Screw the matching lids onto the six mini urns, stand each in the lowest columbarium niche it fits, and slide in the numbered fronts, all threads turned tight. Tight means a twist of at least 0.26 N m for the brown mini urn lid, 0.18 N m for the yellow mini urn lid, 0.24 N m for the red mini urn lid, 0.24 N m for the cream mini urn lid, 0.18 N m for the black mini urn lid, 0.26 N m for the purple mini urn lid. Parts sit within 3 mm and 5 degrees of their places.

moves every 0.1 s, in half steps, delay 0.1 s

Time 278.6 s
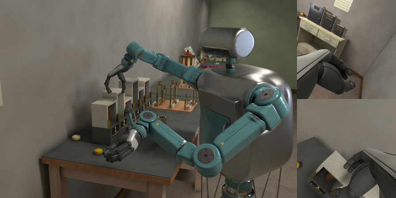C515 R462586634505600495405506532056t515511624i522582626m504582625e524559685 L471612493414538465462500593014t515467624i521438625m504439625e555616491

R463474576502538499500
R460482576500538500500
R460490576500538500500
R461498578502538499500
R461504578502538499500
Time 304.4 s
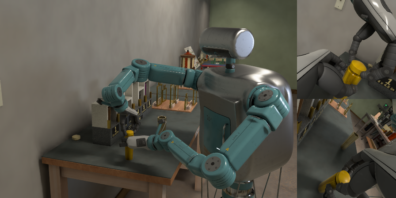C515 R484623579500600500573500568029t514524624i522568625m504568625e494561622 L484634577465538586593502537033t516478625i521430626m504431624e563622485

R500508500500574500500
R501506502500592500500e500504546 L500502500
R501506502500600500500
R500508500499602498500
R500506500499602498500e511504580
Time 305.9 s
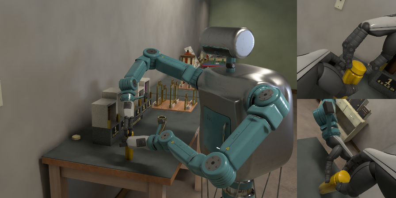C515 R484624579500600500485500401029t516524624i521568625m504568625e508550666 L484634577465538586593502537033t516478625i521429626m504430625e563622485

R502508499499562498500e505500506
R500508500500564500500e496530508
R500508500500566500500e489544506 Lt501468489
R497508500500574500500e480552497
R497508500500588500500e471538472 Le498504501
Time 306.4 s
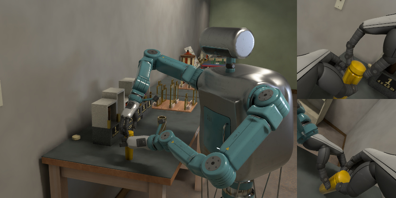C515 R484624578500600501433501426029t516524624i521568625m504568625e507555667 L484634577465538586593502537033t516478625i521429626m504430625e563622485

R497508500500598500500e463510445
R499508498498602501500e458492422
R500508500498602501500e458492406
R498508501500602500500e463492400 Le498498497
R498508501502602499500e472484398
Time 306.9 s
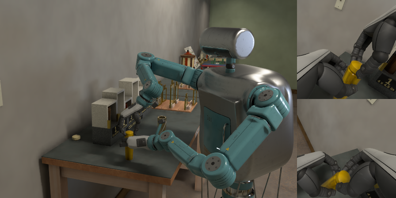C515 R484624578500600499400500497029t516524624i521568625m504568625e499556652 L484634577465538586593502537033t516477625i521429626m504430625e563622485

R498508501502602499500e480490402
R500508500500594500500
R500508500500578500500e491506436
R501506502502554499500e499490453
R500506500502528499500 Lt500469490i500522493
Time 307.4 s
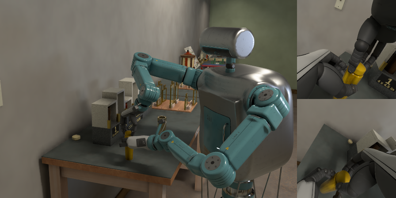C515 R483624579500600500430500572029t516524624i521568625m504568625e495553628 L484634577465538586593502537033t516477625i521429626m504430625e563621485

hold
hold
hold
Rt502525492i499484495m500491497
R500506500500498500500t501510498i500494499m500497499 Lt499473492i499519494m500508498
R503504500500494500500t500499500i500501500m500501500 Lt499476493i499517495m500506499
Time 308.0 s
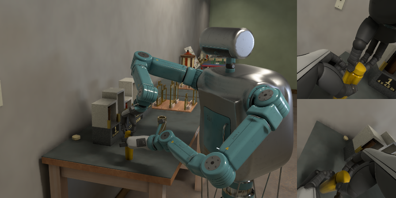C515 R483624579499600500433499574030t516524624i521569625m503568625e495552627 L484634577465538586593502537033t516478625i521429626m504430625e563621485

R503502500499490498500t500499500i500501500 Lt499478494i499516495
R500502500499476498500t500498500i500501500m500502500 Lt499479495i499515496m500505499
R500502500500462500500t500498500i500501500m500502500 Lt499480495i499514496
R500500500500452500500t500495500i500504500m500505500e506490531 Lt499481495i500513496
R500500500500444500500t499494500i500508500m501507500 Lm500504499
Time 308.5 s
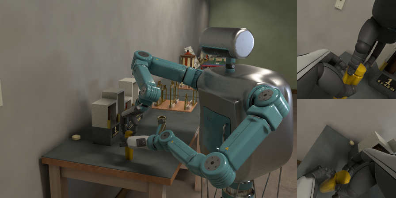C515 R484624579500600500416500554037t516520624i521572626m503572625e496551632 L484634577465538586593502537033t515478625i521429625m504430625e563621484

R500500500500426500500t499496500i500506500m501505500 Lt499482496i500513497
R500500500500412500500i500502500e518498582
R498500501500404500500
R500500500500402500500e531514597 Lt499483496i499512497
R500500500500402500500
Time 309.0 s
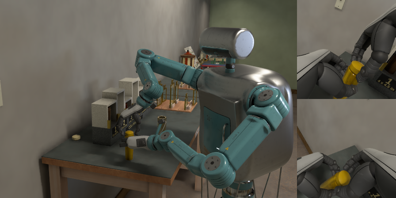C515 R484624579500600500401500488046t515516624i521577626m504577625e499551648 L484634577465538586593502537034t515479625i522429625m504430625e563621484

R500500500500404500500e538516586
R498500501499408498500
R498500501499412498500
R500500500500418500500e517498522
R499500498498424501500
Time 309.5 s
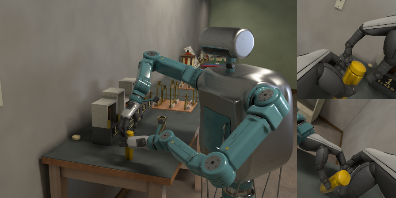C515 R484624579501600500449501414046t515516624i521577626m504577625e508555668 L484634577465538586593502537034t515478625i521429625m504430625e563621485

R496500498498428501500e496530508
R497500500500426500500e488558504 Le503500500
R501502502500424500500e484566495
R501502502500418500500
R500502500500408500500
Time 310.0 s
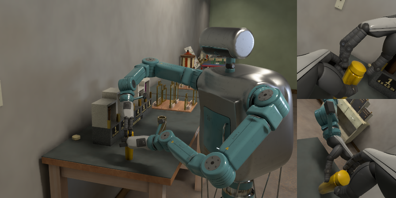C515 R484624579500600500514500401046t515516624i521577626m504577625e505566667 L484634577465538586593502537034t515478625i521429625m504430625e563621485

R502500499500402500500
R502500499500402500500
R500500500500408500500e466506426
R500500500500424500500
R500500500501448502500
